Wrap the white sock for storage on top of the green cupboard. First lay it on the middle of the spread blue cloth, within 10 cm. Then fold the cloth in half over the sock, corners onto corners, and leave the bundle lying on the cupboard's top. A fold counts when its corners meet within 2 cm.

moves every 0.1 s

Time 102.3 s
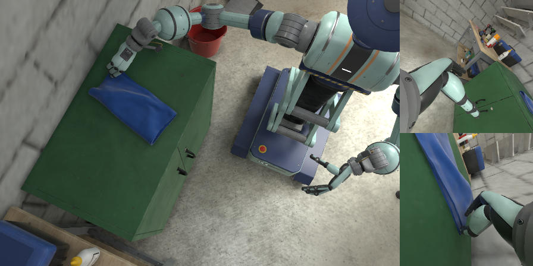C574 R419784397439579502464474411016t513525624i515570625m506543574r490540566e517787462 L599784295412536532527482595096t515512623i521394624m504394625r487393622e702823326

hold
R500500501503500498500t503498501
R499499501506500497500t503500501i500499500
R499499500505500498500t502501500i500497499
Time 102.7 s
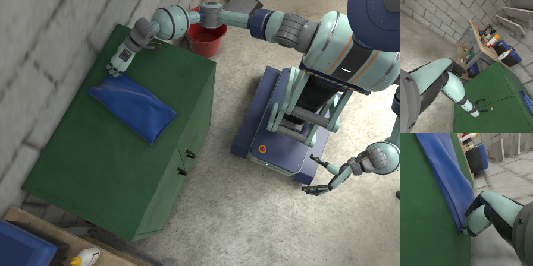C574 R419784397441580506463480409016t515525624i515569625m506543574r490540566e516785461 L599784295412536532527482595096t515512623i521394624m504394625r487393622e702823326

R500499499t501506499i500493499m500500498r500501498
R500499499t500502500i499498500m500501500r500501500
R500499499499500500500i500501500
R500499499498500501500t501505499i501497499m499500500r500500499
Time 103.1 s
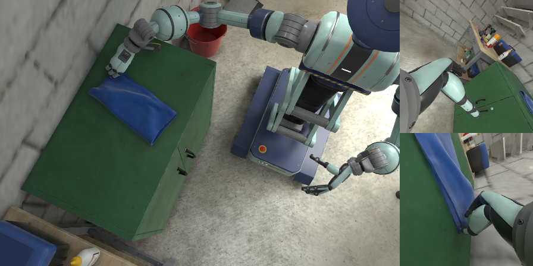C574 R418784396441580506463480409012t515528624i515567625m507544574r490541566e515783461 L599784295412536532527482595096t515512623i521394624m504394625r487393622e702823326

Rt501510498i501491498m500500497r500500497e496492499
R501500499498499501500t501510497i501490498
R501500499497499501500t501507498m500500497r500500497
R500500500497500501500t500505499i500496499m500500497r500500497
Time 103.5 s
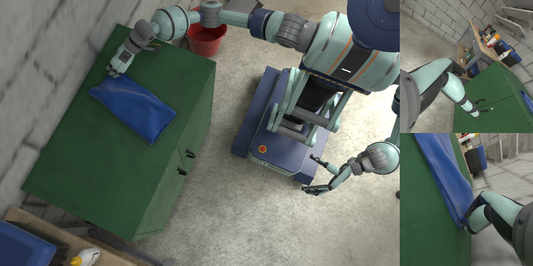C574 R418784396440580503464476410000t516537622i516558623m506544570r490541562e516784462 L599784295412536532527482595096t515512623i521394624m504394625r487393622e702823326

R500499500497500501500m500500497
R501499500497500501500i500497499m500500497r500500497
R501499500t500504499i500496499m500500497
R500500500498500501500m500500497r500501497
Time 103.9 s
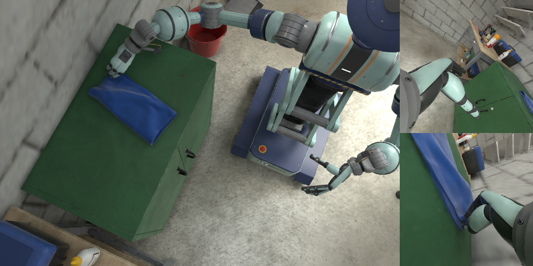C574 R418784395438579501464473411000t516539622i516558623m507544566r490541559e516785461 L599784295412536532527482595096t515512623i521394624m504394625r487393622e702823326

Ri501495499m500500497
R501500500498500500500r500501498
Rt501505499m500501498r500501498
Rt500505499r500501499
Ri500495499
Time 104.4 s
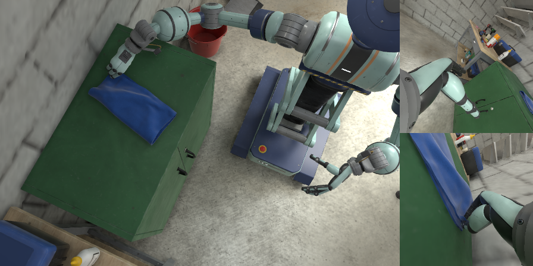C574 R418784395438579499464471411000t516539623i516557624m507545563r490543556e517786461 L599784295412536532527482595096t515512623i521394624m504394625r487393622e702823326

Ri500494498
Rt500506498
Ri501493498
hold
R501499501
R501494502
R501489503
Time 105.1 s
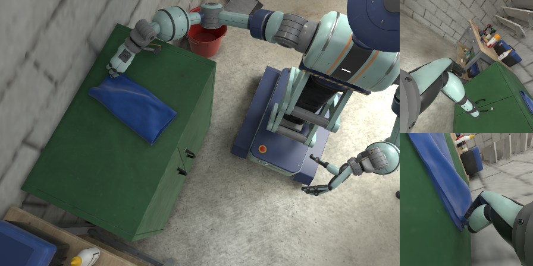C574 R418783395438579499464471411000t516539623i516557624m507545563r490543556e516786461 L599784295412536532527482595096t515512623i521394624m504394625r487393622e702823326

R502486503
R502487503
R501492502
hold
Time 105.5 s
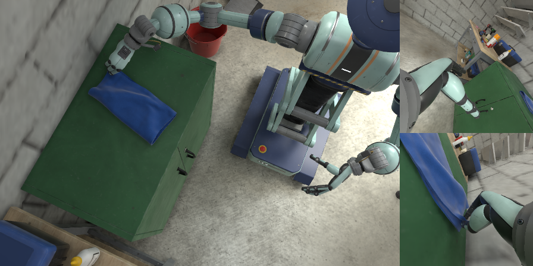C574 R418779396438579499464471411000t516539623i516557624m507545563r490543556e516784461 L599784295412536532527482595096t515512623i521394624m504394625r487393622e702823326

R501499501
hold
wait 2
R500500502495499498500
R500501502491499495500
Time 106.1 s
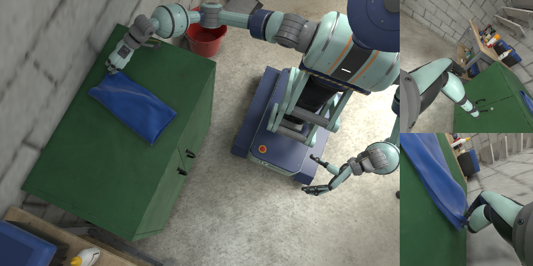C574 R418779396440580495464468412000t516539623i516557624m507545563r490543556e516785461 L599784295412536532527482595096t515512623i521394624m504394625r487393622e702823326

R499502503488498492500
R499503503486498491500
R499503503485498490500
R499503503485497490500
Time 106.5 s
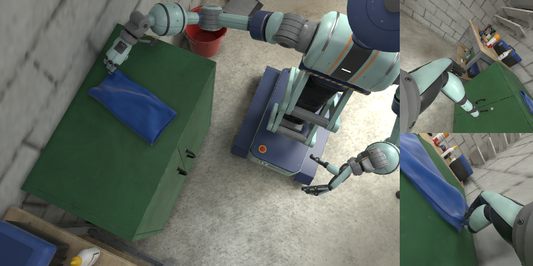C574 R418781396451584476462455419000t515539623i516557624m507545563r490543556e516787459 L599784295412536532527482595096t515512623i521394624m504394625r487393622e702823326

R499502503487498492500
R499502502490499494500
R500500500494499497500
R500499499
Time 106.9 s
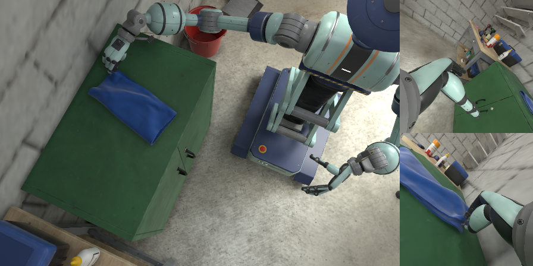C574 R417781396458583465460448425000t515539622i516557624m507545563r490543556e515788457 L599784295412536532527482595096t515512623i521394624m504394625r487393622e702823326

R500498499500500500500
R500498499
R500498499
R500498499
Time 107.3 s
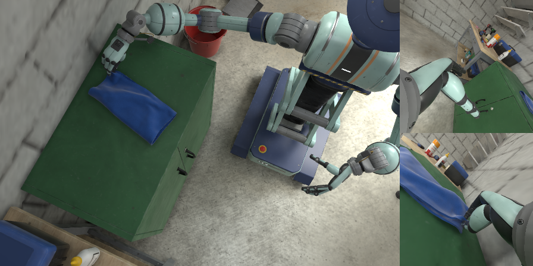C574 R417781395458584465460448424000t515539622i516557624m507545563r490543556e515788457 L599784295412536532527482595096t515512623i521394624m504394625r487393622e702823326

R500498499t501503500i501496499m500500502r500499502
R500498499t500497501i500501500m500499507r500498506
R500498499t500492502i499506501r500498506
R500498499i499505501m500499508r500499506
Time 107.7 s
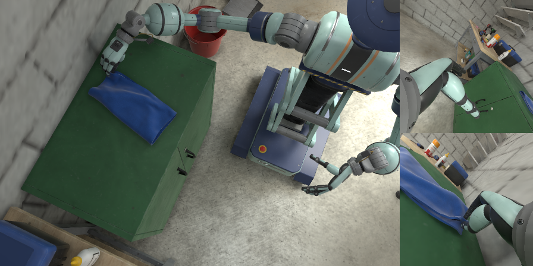C574 R416780394458584465460448425003t515534624i516561625m507544569r490541562e514787457 L599784295412536532527482595096t515512623i521394624m504394625r487393622e702823326

R500498498t500491501i499507501r500499505
Rt500495500i499504500
R501499500m499500502r500500502
hold
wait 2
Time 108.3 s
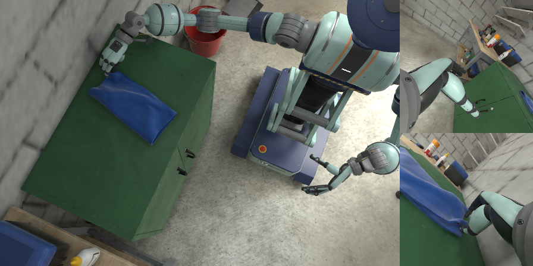C574 R416780393458584465460448425011t515528624i515565625m506543574r490540566e514786456 L599784295412536532527482595096t515512623i521394624m504394625r487393622e702823326

R503499505t500499500i500501500
R504500509t500498500i500502500
R505501510
R505500509
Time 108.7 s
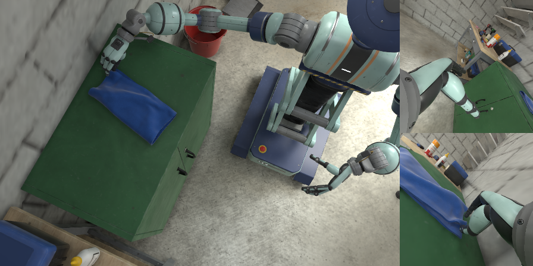C574 R417780396458584465460448425013t515527624i515566625m506543574r490540566e515788457 L599784295412536532527482595096t515512623i521394624m504394625r487393622e702823326

R504500506
R502499503
hold
hold
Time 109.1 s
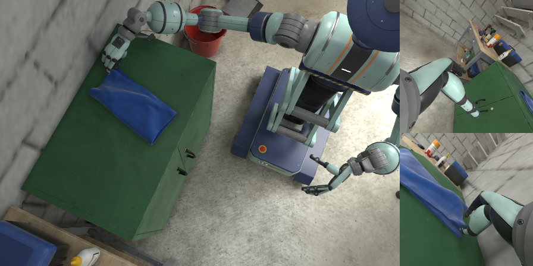C574 R418780397458584465460448425014t515526624i515567625m506543574r490540566e516788458 L599784295412536532527482595096t515512623i521394624m504394625r487393622e702823326

R504500504
R508501505
R509503502
R509503498
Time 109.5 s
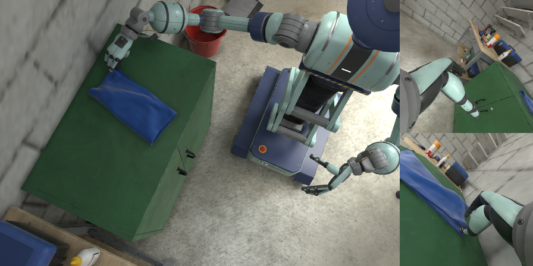C574 R420781398458584465460448425014t515526624i515567625m506543574r490540566e517790458 L599784295412536532527482595096t515512623i521394624m504394625r487393622e702823326

R506503498
hold
hold
hold
R499499497
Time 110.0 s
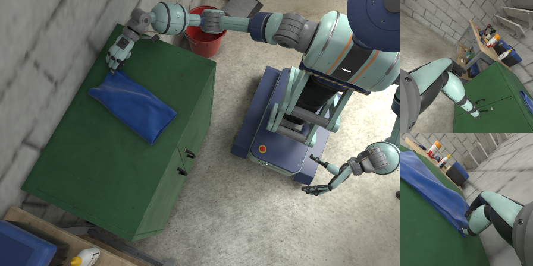C574 R421782397458584465460448424014t515526624i515567625m506543574r490540566e518792459 L599784295412536532527482595096t515512623i521394624m504394625r487393622e702823326

R498500494
R497499494
R497499494t500502500i500499500
R497498494t500503500i500498500
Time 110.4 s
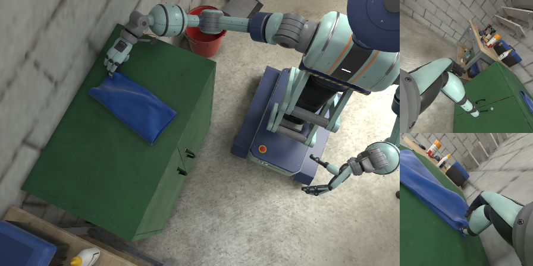C574 R419782394458584465460448424013t515527624i515566625m506543574r490540566e517790457 L599784295412536532527482595096t515512623i521394624m504394625r487393622e702823326

R497498495t501507499i501494499m500500498r500500498
Rt500501500i499500500m500501500r500500499
Rt500499500i500501500m500500501r500500501
Rm500500501r500500501
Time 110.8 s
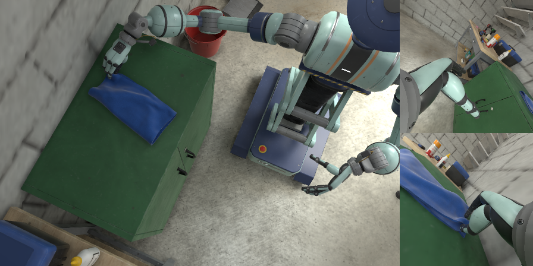C574 R419781393458584465460448424010t515529624i515565625m506543574r490540566e516789457 L599784295412536532527482595096t515512623i521394624m504394625r487393622e702823326

R501499501
Re495492499
Ri499500500
Rt500502500i499498500
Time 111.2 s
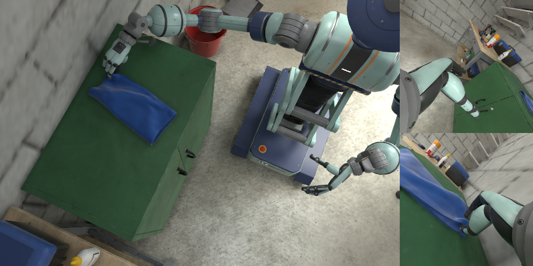C574 R419781393458584465460448424011t515529624i515566625m506543574r490540566e516788458 L599784295412536532527482595096t515512623i521394624m504394625r487393622e702823326

R502500502t500503500i500498500
Rt500500501i500500501
R502500503t500502500i500497500
Rt500501500i500499500
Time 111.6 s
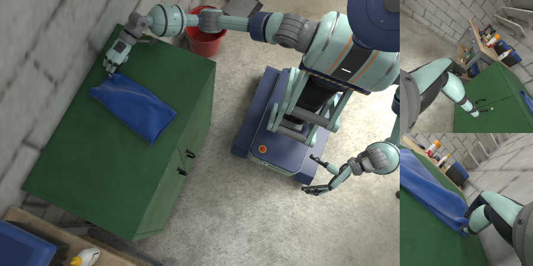C574 R419782393458584465460448425008t515530625i515564626m506543574r490540566e516789458 L599784295412536532527482595096t515512623i521394624m504394625r487393622e702823326

R502500503t501506498i501494498m500500499r500500499
R502500503t500510497i501491497m500500497r500500497
R502500503t501511497i502489497
Ri501493498m500500497r500500497
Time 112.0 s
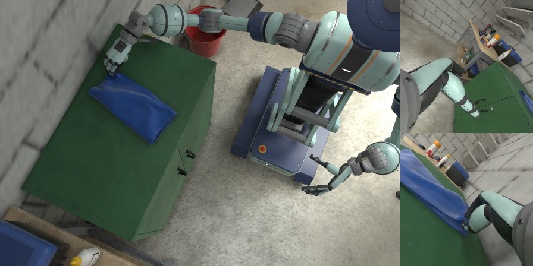C574 R419782394458584465460448425000t516538623i517557624m506543571r490540563e516789458 L599784295412536532527482595096t515512623i521394624m504394625r487393622e702823326

R502500502m500500497r500500497
R502500503i500495498m500500497
R502500503t500506498m500500497r500500497
Ri501494498m500500497r500501497
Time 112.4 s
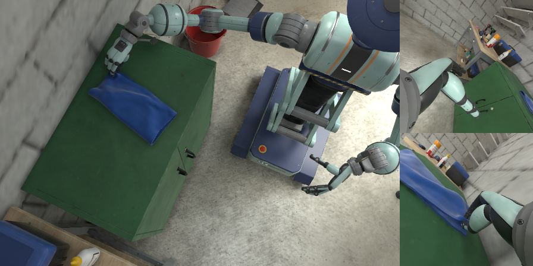C574 R420782395458584465460448424000t516538623i516557624m506543568r490540560e517790458 L599784295412536532527482595096t515512623i521394624m504394625r487393622e702823326

R501500502m500500497
R502498503m500500497r500501498
R504494505m500500497r500501498
R505491507m500501498
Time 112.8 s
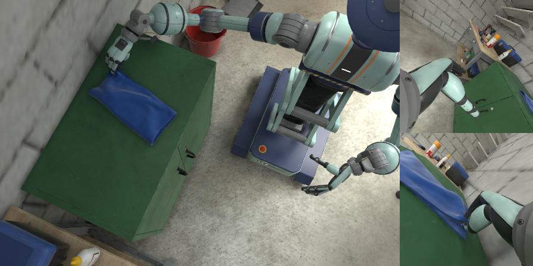C574 R420781396458584465460448425000t516538623i517557624m506544564r490542557e517790459 L599784295412536532527482595096t515512623i521394624m504394625r487393622e702823326

R506491508r500501499
R505492507m500501499r500501499
hold
hold
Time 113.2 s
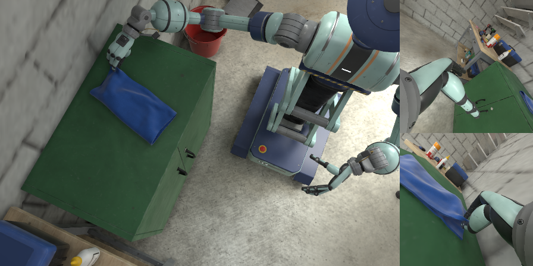C574 R422778398458584465460448424000t516538623i517557624m506545563r490543556e518790459 L599784295412536532527482595096t515512623i521394624m504394625r487393622e702823326

hold
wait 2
R502502503
R503506504
R502509503
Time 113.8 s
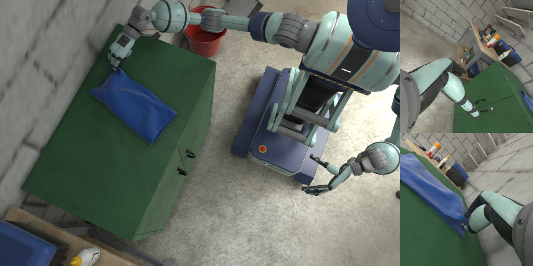C574 R422780399458584465460448425000t516538623i517557624m506545563r490543556e518791460 L599784295412536532527482595096t515512623i521394624m504394625r487393622e702823326

R501508502
hold
R502500502
R503498502
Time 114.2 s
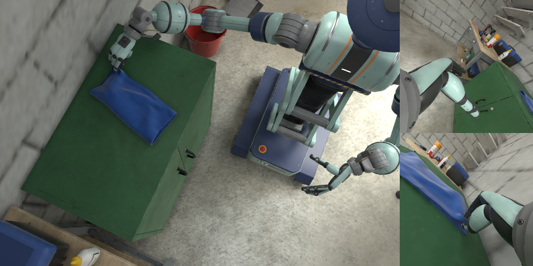C574 R423782399458584465460448424000t516538623i517557624m506545563r490543556e519792460 L599784295412536532527482595096t515512623i521394624m504394625r487393622e702823326

R503498502
R502498502t500503499i500497499m500500502r500499502
R502497503t499497501i499503501m500500505r500499505
R503497503t499491502i498508502m500498508r500498509
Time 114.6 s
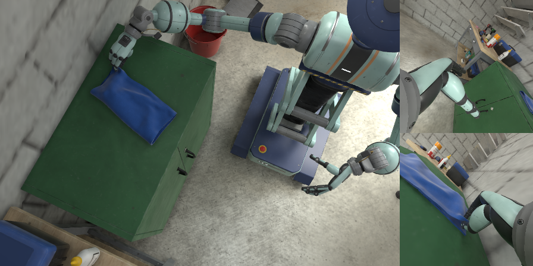C574 R423781399458584465460448424000t515537623i516559624m506544566r490542559e519793460 L599784295412536532527482595096t515512623i521394624m504394625r487393622e702823326

R504496503t499492502i499506502m500499509r500498508
R505495505t500491501i499507501r500499505
R507494506t500498500i500501500m500500502
R509490504t500497500i500503500m500500502
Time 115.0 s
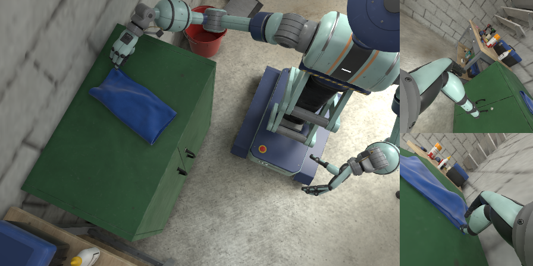C574 R426779401458584465460448424011t515528624i515565626m506543573r490540566e520793461 L599784295412536532527482595096t515512623i521394624m504394625r487393622e702823326

R509485502t500501500i500499500m500500501
R510479500t500497500i500503500
R511475498t500499500i500500499
R510476497t500496500i500504500
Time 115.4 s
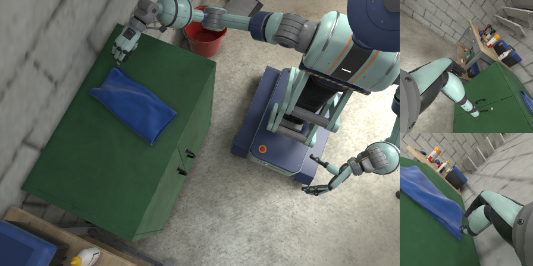C574 R430770400458584465460448424013t515526624i515566625m506543574r490540566e520791462 L599784295412536532527482595096t515512623i521394624m504394625r487393622e702823326

R508482498t501496500i500505500
R504489499
R502495500t500498500
hold
hold
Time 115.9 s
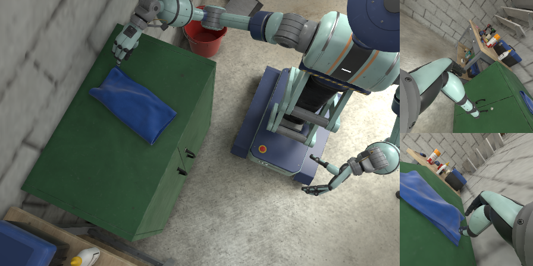C574 R431767399458584465460448424020t515523624i515572626m506543574r490540566e519790462 L599784295412536532527482595096t515512623i521394624m504394625r487393622e702823326

R506491499502502501500t500499500
R511483497504504503500i500501500
R514477495506506505500t500495500i500504500
R516475494507506505500t500499500i500501500
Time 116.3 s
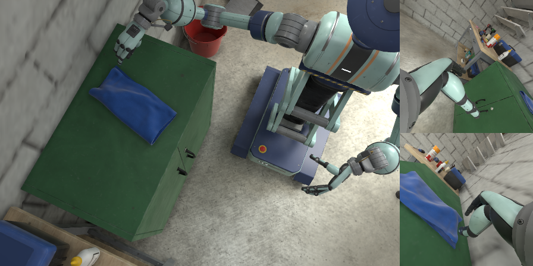C574 R435761398453584472458451424022t515521624i515573626m506543574r490540566e518788462 L599784295412536532527482595096t515512623i521394624m504394625r487393622e702823326

R516474494507506505500t500496500i500503500
R516475495507506504500t500499500i500501500
R515477495506506504500t500495500i500504500
R512480496505505504500t500493500i500507500
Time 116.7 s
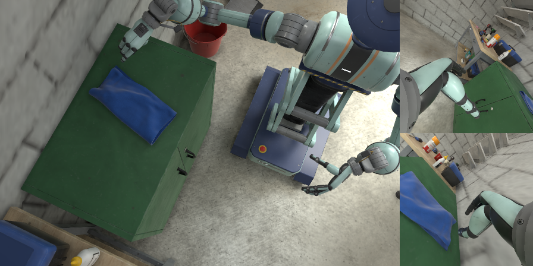C574 R441751396446583485454456423026t515518624i515576626m506543574r490540566e516782463 L599784295412536532527482595096t515512623i521394624m504394625r487393622e702823326

R507489498e494484500
R503496500
hold
R500499501500500500500
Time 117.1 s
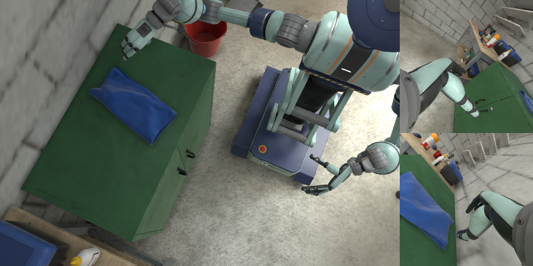C574 R443748395444582489453457423035t515512624i515582626m506543574r490540566e515780463 L599784295412536532527482595096t515512623i521394624m504394625r487393622e702823326

hold
R501499501
hold
hold
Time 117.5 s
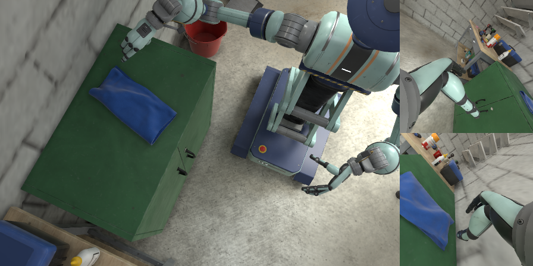C574 R443748395444582489453457423036t515512624i515582626m506543574r490540566e515780463 L599784295412536532527482595096t515512623i521394624m504394625r487393622e702823326

hold
hold
hold
hold
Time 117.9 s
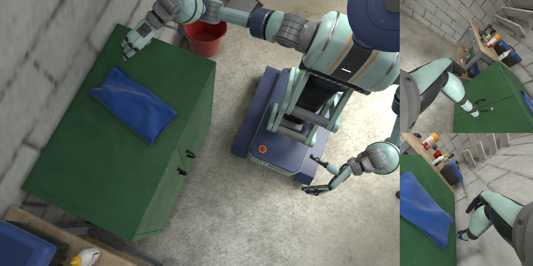C574 R443748395444582489453457423036t515512624i515582626m506543574r490540566e515780463 L599784295412536532527482595096t515512623i521394624m504394625r487393622e702823326

hold
hold
hold
hold
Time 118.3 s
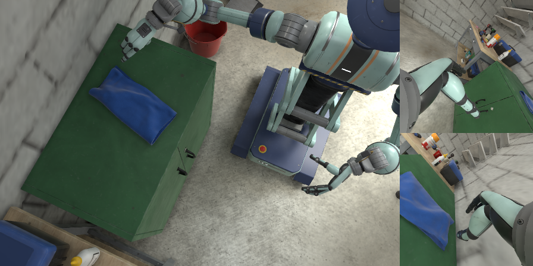C574 R443748395444582489453457423036t515512624i515582626m506543574r490540566e515780463 L599784295412536532527482595096t515512623i521394624m504394625r487393622e702823326

done
